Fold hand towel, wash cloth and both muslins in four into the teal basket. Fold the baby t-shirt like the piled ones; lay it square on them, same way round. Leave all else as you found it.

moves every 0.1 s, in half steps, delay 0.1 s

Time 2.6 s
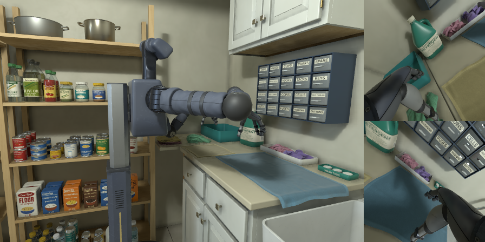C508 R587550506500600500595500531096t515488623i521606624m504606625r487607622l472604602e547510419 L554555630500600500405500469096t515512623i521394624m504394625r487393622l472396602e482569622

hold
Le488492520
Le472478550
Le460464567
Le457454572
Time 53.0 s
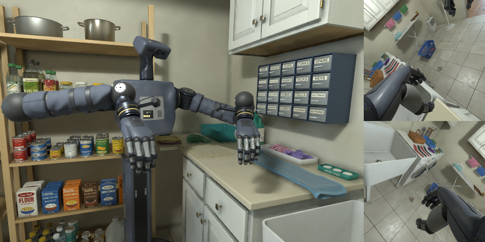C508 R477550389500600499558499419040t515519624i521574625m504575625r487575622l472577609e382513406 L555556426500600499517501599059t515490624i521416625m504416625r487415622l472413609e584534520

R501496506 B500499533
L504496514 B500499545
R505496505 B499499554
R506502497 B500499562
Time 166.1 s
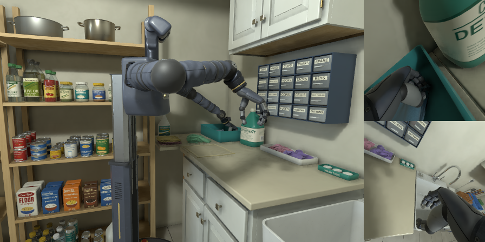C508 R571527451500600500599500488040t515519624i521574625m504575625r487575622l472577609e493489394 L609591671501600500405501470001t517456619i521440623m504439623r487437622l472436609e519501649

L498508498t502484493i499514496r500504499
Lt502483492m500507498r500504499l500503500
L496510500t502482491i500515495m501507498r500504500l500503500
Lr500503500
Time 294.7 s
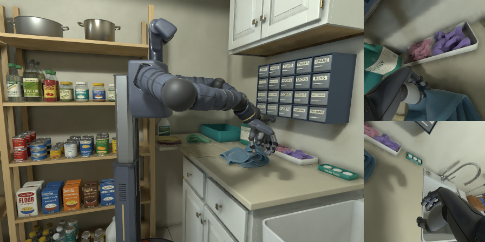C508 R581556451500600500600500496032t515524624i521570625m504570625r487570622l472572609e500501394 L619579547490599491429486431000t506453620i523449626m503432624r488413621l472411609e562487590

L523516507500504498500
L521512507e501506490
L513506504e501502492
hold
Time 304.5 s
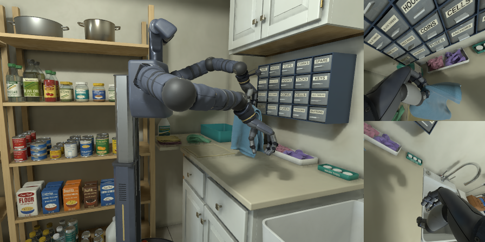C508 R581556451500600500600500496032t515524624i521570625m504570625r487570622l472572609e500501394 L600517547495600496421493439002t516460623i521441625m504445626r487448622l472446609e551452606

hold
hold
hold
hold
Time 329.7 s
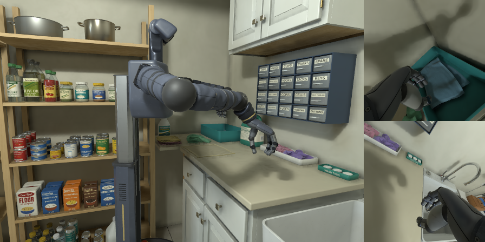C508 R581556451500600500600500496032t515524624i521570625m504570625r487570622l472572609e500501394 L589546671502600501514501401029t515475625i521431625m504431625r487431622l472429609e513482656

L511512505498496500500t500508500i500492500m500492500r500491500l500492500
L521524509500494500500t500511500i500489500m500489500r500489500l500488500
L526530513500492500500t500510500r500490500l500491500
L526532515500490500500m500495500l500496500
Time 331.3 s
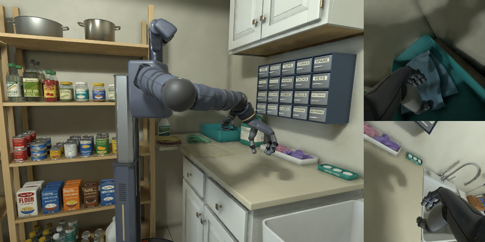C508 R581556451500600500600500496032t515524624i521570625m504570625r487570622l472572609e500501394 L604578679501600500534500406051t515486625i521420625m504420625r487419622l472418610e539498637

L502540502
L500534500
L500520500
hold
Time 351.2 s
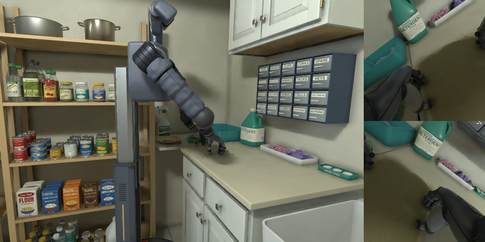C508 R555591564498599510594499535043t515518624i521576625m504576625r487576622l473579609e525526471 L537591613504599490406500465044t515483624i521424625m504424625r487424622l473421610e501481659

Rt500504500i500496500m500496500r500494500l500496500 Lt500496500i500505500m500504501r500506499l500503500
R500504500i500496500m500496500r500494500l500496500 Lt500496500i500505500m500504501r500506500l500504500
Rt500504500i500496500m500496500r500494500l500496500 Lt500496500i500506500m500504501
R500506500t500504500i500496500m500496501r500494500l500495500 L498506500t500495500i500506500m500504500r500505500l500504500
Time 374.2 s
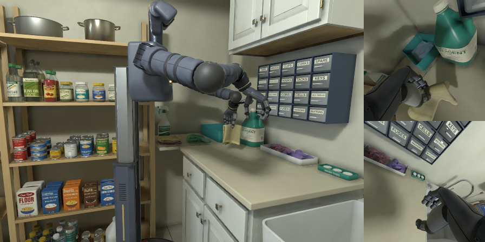C508 R584526481500600500600500497043t515518624i521576625m504576625r487576622l472578609e522488410 L588554594499600500500500400005t514468625i520447626m504447626r487452622l473451609e541490631

L500454536500496500500
L501454538500494500500e489462526
L501454542500494500500e487460526
L502456546500496500500e481464529
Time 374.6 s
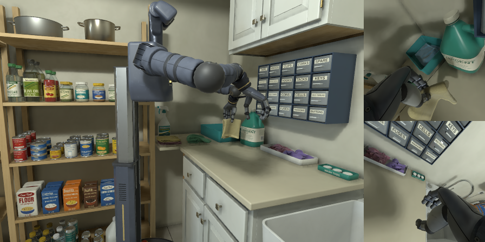C508 R584525481500600500600500497043t515518624i521576625m504576625r487576622l472578609e522488410 L588544602500600500504500400005t514468625i520447626m504447626r487452622l473451609e539483635

L502462550500494500500e479474527
L502466552500494500500
L503470558500494500500
L504474564500492500500
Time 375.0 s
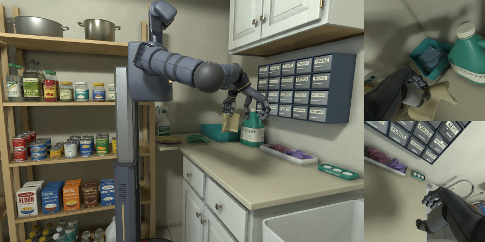C508 R584526481500600500600500497043t515518624i521576625m504576625r487576622l472578609e522488410 L589536613500600500507500400005t514468625i520447626m504447626r487452622l473451609e535477641

L504476568502492498500
L505478572502492498500
L505480576500492500500
L506480578500492500500
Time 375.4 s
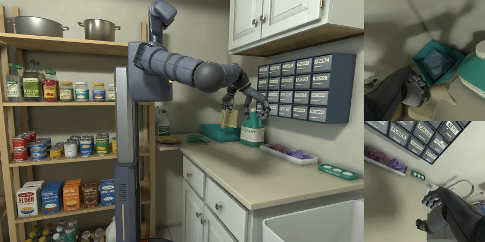C508 R584526481500600500600500497043t515518624i521576625m504576625r487576622l472578609e522488410 L590531628501600500513500401005t514468625i520447626m504447626r487452622l473451609e528474647

L506482578500492498500
L506486580502492498500e476482517
L506488580502492498500e481488512
L505490576500492500500e485490510
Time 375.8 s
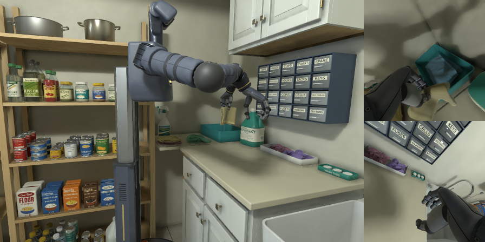C508 R584526481500600500600500497043t515518624i521576625m504576625r487576622l472578609e522488410 L591528645501600500519500402005t514468625i520447626m504447626r487452622l473451609e522472651

L505494574500494500500e487494508
L507494574500494498500
L505496572498494496500
L505496570498494496500
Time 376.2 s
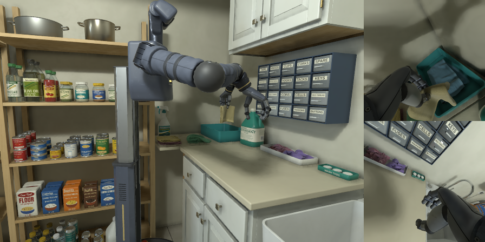C508 R584526481500600500600500497043t515518624i521576625m504576625r487576622l472578609e522488410 L592526661502600500524499403005t513468625i520447626m504447626r487452622l473451609e519470653

L504496566498494496500
L504496564498494498500
L503498560498496498500
L505498556500496498500i500510497
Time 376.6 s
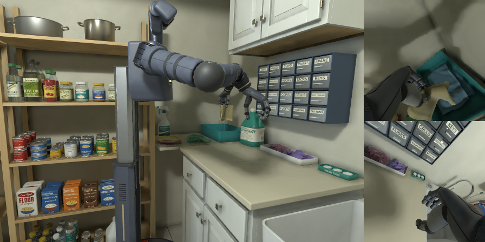C508 R584526481500600500600500497043t515518624i521576625m504576625r487576622l472578609e522488410 L593526676503600497528496404005t513468625i520447626m504447626r487452622l473451609e518470654

L505498554500496498500
L504498546498496498500
L501500526t503481494
L501500508
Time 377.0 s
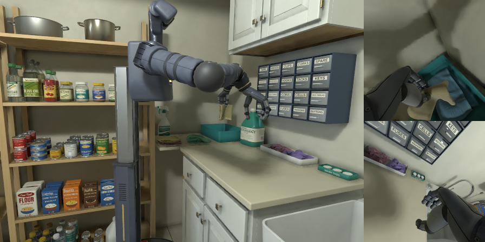C508 R584526481500600500600500497043t515518624i521576625m504576625r487576622l472578609e522488410 L594525686504600496531494405005t514468625i521448626m504447626r487452622l473451609e519470653

L500498500
hold
hold
hold
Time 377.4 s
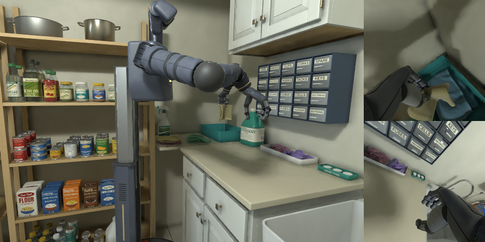C508 R584526481500600500600500497043t515518624i521576625m504576625r487576622l472578609e522488410 L594525687505600496531495405005t513468625i521448626m504447626r487452622l473451609e520470653

R500504500e502504500 L500504500e498504500
R500514500e502514500 L500514500e498514500
R500528500e500528500 L500526500e498528500
R500540500e498538500 L500540500e500538500
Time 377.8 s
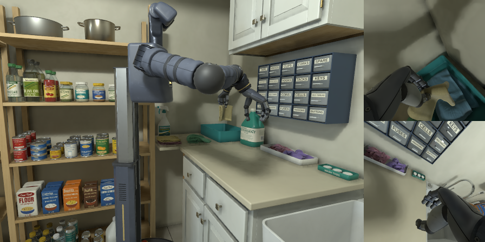C508 R584528481500600500600500496043t515518624i521576625m504576625r487576622l472578609e522489410 L594528687505600496531495405005t513468625i521448626m504447626r487452622l473451609e520472653

R500550500e498544500 L500550500e500542500
R500548500e498544500 L500548500e500542500
R500540498e500540500 L500538498e498538500
R500538500e500540500 L500538498e498540500
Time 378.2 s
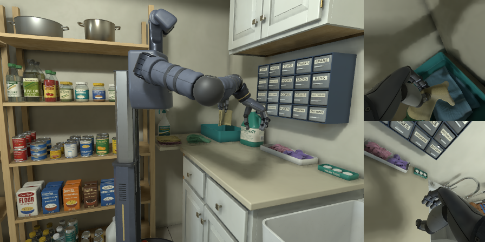C508 R585538481500600500600500496043t515518624i521576625m504576625r487576622l472578609e522498411 L594538687505600496531495405005t513468625i521448626m504447626r487452622l473451609e520480653

R498536500e500538500 L498536500e498540500
R500534500e500536500 L498536500e500536500
R500534500e500536500 L500534500e500534500
R500536500e500536500 L500534500e500536500
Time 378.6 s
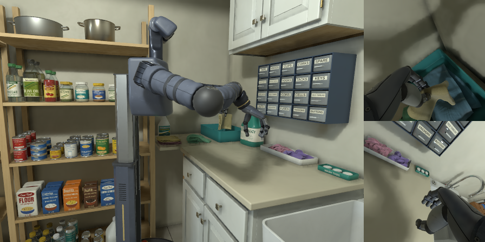C508 R585546481500600500600500497043t515518624i521576625m504576625r487576622l472578609e522506411 L594546687505600496531495405005t513468625i521448626m504447626r487452622l473451609e520489653

R498534500e500534500 L500532500e498536500
R500534498e500534500 L498532500e498534500
R500526498e502532500 L498526500e498532502
R500514500e504520500 L500514500e498522500
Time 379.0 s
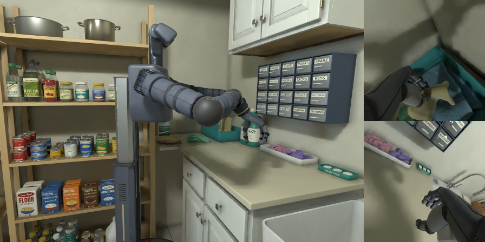C508 R584553481500600500600500497043t515518624i521576625m504576625r487576622l472578609e522514411 L594553687505600496531495405005t513468625i521448626m504447626r487452622l473451609e520496653

hold
hold
hold
hold
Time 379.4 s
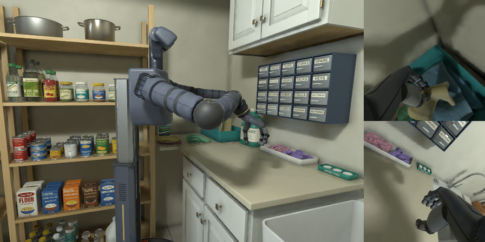C508 R585554481500600500600500497043t515518624i521576625m504576625r487576622l472578609e523516410 L594554687505600496531495405005t513468625i521448626m504447626r487452622l473451609e520499653

hold
hold
hold
hold
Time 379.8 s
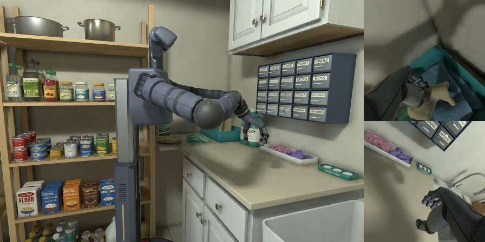C508 R585554481500600500600500497043t515518624i521576625m504576625r487576622l472578609e523517410 L594554687505600496531495405005t513468625i521448626m504447626r487452622l473451609e520499653

hold
hold
hold
hold
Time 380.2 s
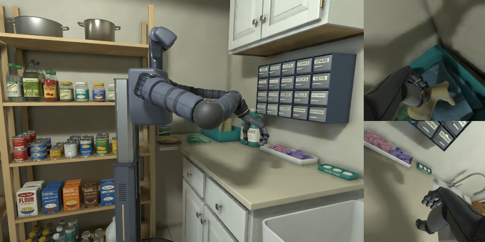C508 R585554481500600500600500497043t515518624i521576625m504576625r487576622l472578609e523517410 L594554687505600496531495405005t513468625i521448626m504447626r487452622l473451609e520499653

hold
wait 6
L497506508
L494512517
L493516521
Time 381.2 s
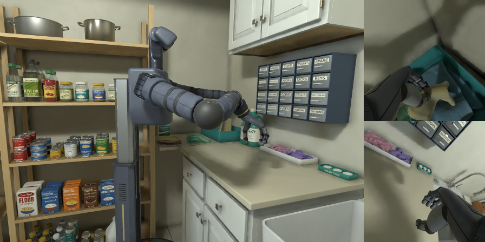C508 R585554481500600500600500497043t515518624i521576625m504576625r487576622l472578609e523517410 L594555688505600496531495405005t513468625i521448626m504447626r487452622l473451609e520499653

L493516523
L493514527500500498500
L492514529
L490516530502500498500
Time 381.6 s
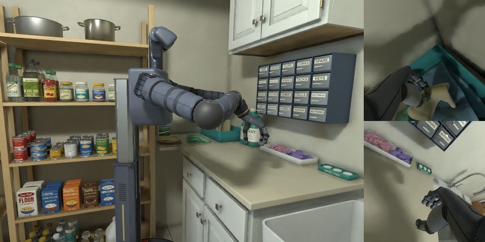C508 R585554481500600500600500497043t515518624i521576625m504576625r487576622l472578609e523517410 L593558693505600496531495405005t513468625i521448626m504447626r487452622l473451609e519500653

L490516530
L488518532502500498500
L488520532
L488520534500500496500
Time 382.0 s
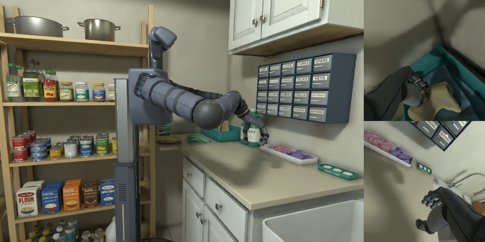C508 R585554481500600500600500497043t515518624i521576625m504576625r487576622l472578609e523517410 L591562699506600497530495405005t513468625i521448626m504447626r487452622l473451609e518501654

L490522532501500496500
L490524530501500496500
L490524530501500496500
L490524530501500496500
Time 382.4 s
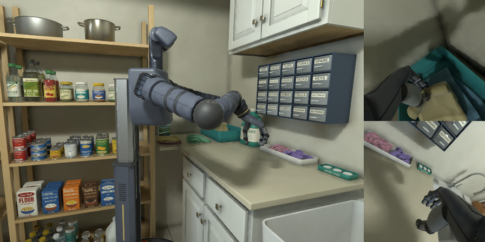C508 R584554481500600500600500497043t515518624i521576625m504576625r487576622l472578609e522517410 L588567706509600497530495405005t513468625i521448626m504447626r487452622l473451609e517503654

L489526528501500496500
L491526525501500496500
L491526523
L493526523502500498500
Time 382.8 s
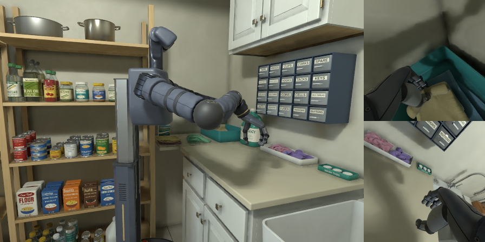C508 R585554481500600500600500497043t515518624i521576625m504576625r487576622l472578609e522517410 L586573713512599498530495405005t514468625i521448626m504447626r487452622l473451609e517505654

L493526521502500498500
L493524521
L492522519500500498500
L494520517500500496500
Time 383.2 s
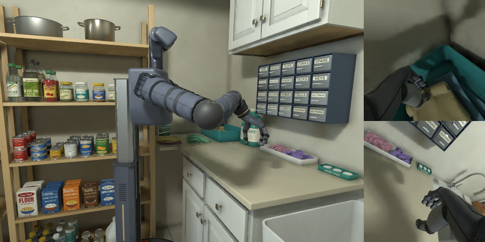C508 R585554481500600500600500497043t515518624i521576625m504576625r487576622l472578609e522517410 L585578717513599499530495405005t514468625i521448626m504447626r487452622l473451609e519508652

L494518515
L495510509
L498504502502500500500
hold
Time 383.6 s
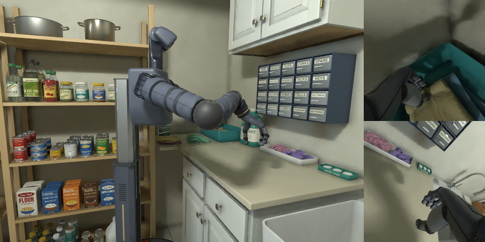C508 R585554481500600500600500497043t515518624i521576625m504576625r487576622l472578609e522517410 L584582720515599499529494405005t514468625i521448626m504447626r487452622l473451609e521511651

L500500500
hold
Lt502487496i499503498m500501498r500495500l499494501
Lt502499499i500489501m500491500r500488500l498486501
Lt502507499i500484499m500486499r499479500l499480500
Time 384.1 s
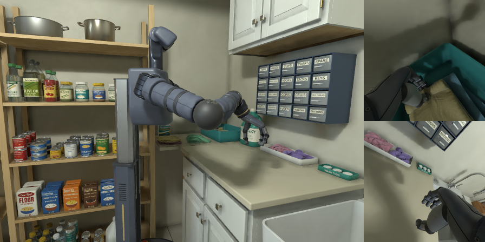C508 R585554481500600500600500497043t515518624i521576625m504576625r487576622l472578609e523517410 L584582720515599500530495405006t513468625i521447626m504447626r487451622l472450610e520511651

Lt502509500i500485499m501488499r500483500l500485500
Lt501510500m500490500l501493499
Lt500506500i500497500m500495500l501495499
Lt500502500m500498500
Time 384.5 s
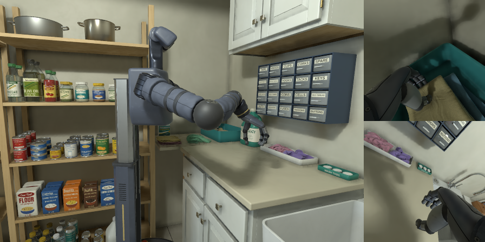C508 R584554481500600500600500497043t515518624i521576625m504576625r487576622l472578609e523517410 L584582721515599500530495405028t515475624i521430625m504432625r487431622l472431610e520511651

hold
Lt500499500
hold
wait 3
L500482502502498502500
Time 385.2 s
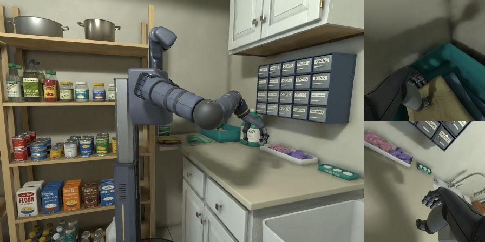C508 R585554481500600500600500497043t515518624i521576625m504576625r487576622l472578609e523517410 L584582720515599500530495405031t515476624i521430626m504430625r487430622l472428609e520511651

L500462504504498503500
L500452504505500505500
L498450500505500505500
L499448490502502504500
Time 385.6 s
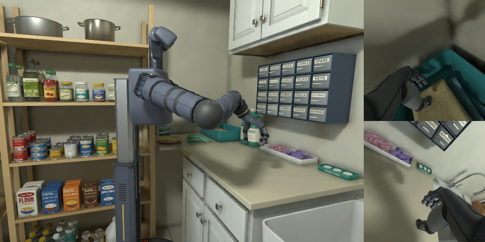C508 R585554481500600500600500497043t515518624i521576625m504576625r487576622l472578609e523517410 L584574721512599502530499405031t515476624i521430626m504430625r487430622l472428609e520508652

L502446482500506504500
L502444471499506506500e475468513
L501446462499506506500
R500500498 L501454456499508504500
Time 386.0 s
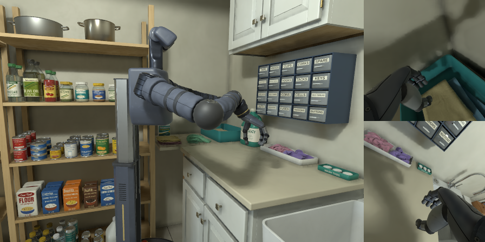C508 R584554481500600500600500497043t515518624i521576625m504576625r487576622l472578609e523516410 L584562716508600503527500404031t515476624i521430626m504430625r487430622l472428609e515502655

L502462455499510504500
L502468453499510504500
L502472449499512504500
L502472447498512502500
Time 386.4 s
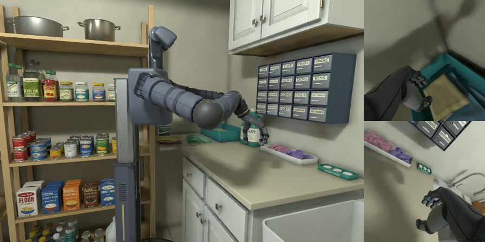C508 R584554481500600500600500497043t515518624i521576625m504576625r487576622l472578609e522516410 L584554706505600502520501402031t515476624i521430626m504430625r487430622l472428609e509499658

L499472446498510502500
L499476442499510504500
L501480439499512504500
L500482437498512502500
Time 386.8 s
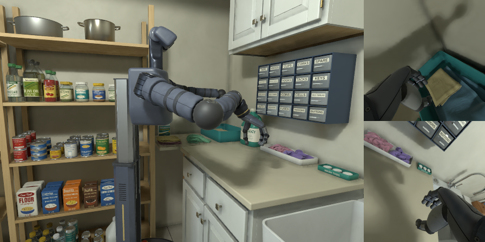C508 R584554481500600500600500497043t515518624i521576625m504576625r487576622l472578609e522516410 L584549694503600501512500401031t515476624i521430626m504430625r487430622l472428609e505497659

L501486439498510502500
L499490442498508502500
L499492442499508504500
L499494444500508504500
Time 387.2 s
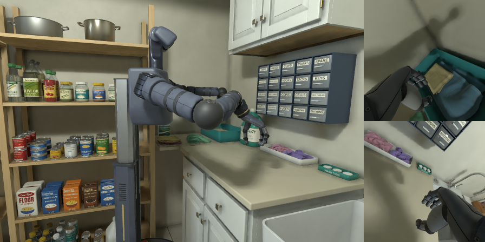C508 R584554481500600500600500497043t515518624i521576625m504576625r487576622l472578609e522516410 L584546681502600500504500400031t515476624i521430626m504430625r487430622l472428609e503496660

L500498450500508502500
L498500470
hold
hold
